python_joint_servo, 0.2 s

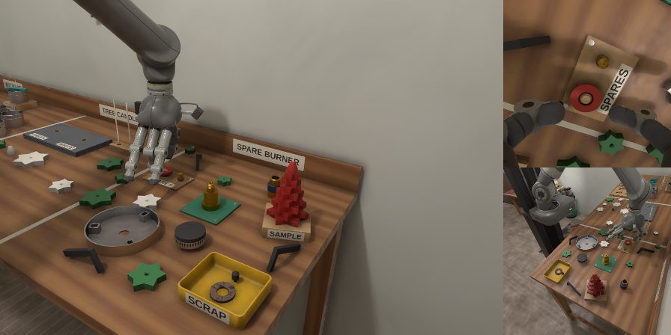R joints -33 39 -32 99 9 59 128, 616 88 842, -2 -1 -100, -90 -44 3, 47, tips 0 -36 158, 30 125 157, 0 34 160, -30 125 157. Torso joints 685. Camera 65 -576 1239, 74 52 -43, 59 -80 5
arm.servo_j([-0.573, 0.688, -0.550, 1.719, 0.159, 1.032, 2.241])
arm.gripper.move(0.047)
arm.move_thumb(0.000, -0.036, 0.158)
arm.move_index(0.030, 0.125, 0.157)
arm.move_middle(0.000, 0.034, 0.160)
arm.move_ring(-0.030, 0.125, 0.157)
torso.move(0.685)

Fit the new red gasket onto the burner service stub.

arm.servo_j([-0.565, 0.707, -0.542, 1.720, 0.177, 1.010, 2.237])
arm.gripper.move(0.048)
arm.move_index(0.030, 0.125, 0.158)
arm.move_middle(0.000, 0.035, 0.160)
